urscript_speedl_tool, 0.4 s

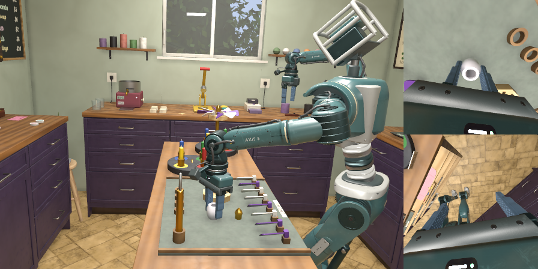R 454 228 1725, 0 100 0, 58 0 81, 110. L 55 457 910, 0 100 -1, -52 1 86, 41. Base. Camera 1368, 1 24 97, 100 -4 0

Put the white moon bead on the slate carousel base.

speedl(in_tool([0.000, 0.000, 0.000, 0.00, 0.00, 0.00]), a=5) # right
rq_move(0) # right
speedl(in_tool([-0.016, 0.040, -0.062, 0.00, 0.00, 0.00]), a=5) # left
rq_move(182) # left
set_base([0.000, 0.000, 0.000])
